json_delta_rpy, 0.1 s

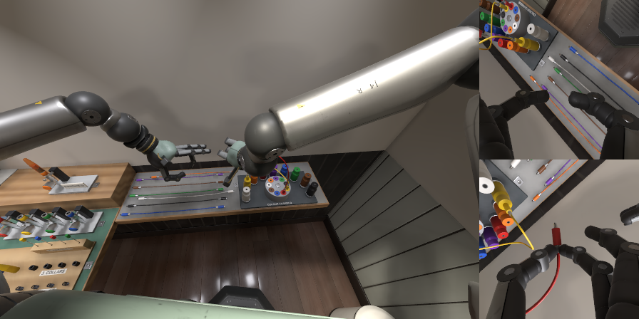R 532 50 1111, 68 27 -68, 16 85 50, 1, tips 0 -12 144, 23 41 147, 0 7 145, -23 41 147. L 489 219 1063, 9 -53 -84, -62 63 -47, 23, tips 0 21 129, 23 -103 129, 0 -19 131, -23 -103 129. Base. Camera 135 8 1513, 69 6 -72, 8 -100 0

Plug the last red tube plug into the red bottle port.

{"right": {"position": {"x": -4.0, "y": 4.4, "z": -4.8}, "rotation": {"roll": 1.2, "pitch": -1.0, "yaw": 0.1}, "grip": 0.00}, "left": {"position": {"x": -0.2, "y": -4.7, "z": -1.1}, "rotation": {"roll": -2.5, "pitch": 3.3, "yaw": 4.4}}}
